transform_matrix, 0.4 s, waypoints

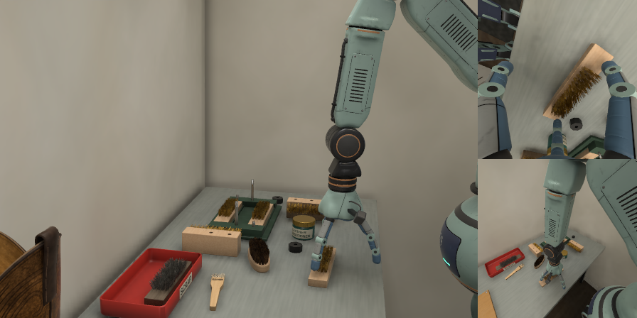R 333 43 43, 0 0 -100, 100 -9 0, 142, tips 0 -82 146, 71 41 147, -71 41 147. Base. Camera 357 1185 529, 17 -96 -24, -98 -18 1
matrix: 0.090 0.996 -0.002 0.333 0.996 -0.090 0.002 0.043 0.002 -0.002 -1.000 0.043; gripper: 0.142; thumb: 0.000 -0.082 0.146; index: 0.071 0.041 0.147; middle: -0.071 0.041 0.147
base: 0.000 0.000 0.000

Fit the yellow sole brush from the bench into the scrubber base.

matrix: 0.090 0.996 0.000 0.333 0.996 -0.090 0.002 0.043 0.002 0.000 -1.000 0.040; gripper: 0.139; thumb: 0.000 -0.082 0.147; index: 0.061 0.035 0.151; middle: -0.061 0.035 0.151
